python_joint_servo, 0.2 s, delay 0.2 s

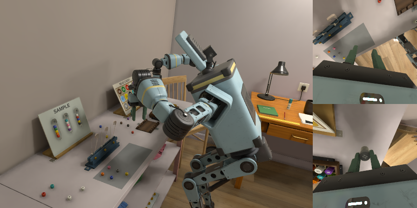R joints -33 136 63 89 106 -80 17, 579 -291 92, 1 -1 -100, 39 -92 1, 28. L joints 144 84 -86 121 -75 109 -5, 381 420 180, 0 0 -100, -70 -71 0, 42. Torso joints 300. Base. Camera -43 1348 677, 32 -87 -38, -92 -37 8
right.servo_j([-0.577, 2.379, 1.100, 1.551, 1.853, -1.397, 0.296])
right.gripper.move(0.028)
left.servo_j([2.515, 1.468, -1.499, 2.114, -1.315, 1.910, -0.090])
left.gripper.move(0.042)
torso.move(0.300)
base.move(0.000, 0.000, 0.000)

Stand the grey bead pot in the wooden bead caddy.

right.servo_j([-0.535, 2.345, 1.204, 1.662, 1.868, -1.511, -0.315])
right.gripper.move(0.019)
left.servo_j([2.512, 1.468, -1.501, 2.115, -1.317, 1.907, -0.091])
torso.move(0.302)
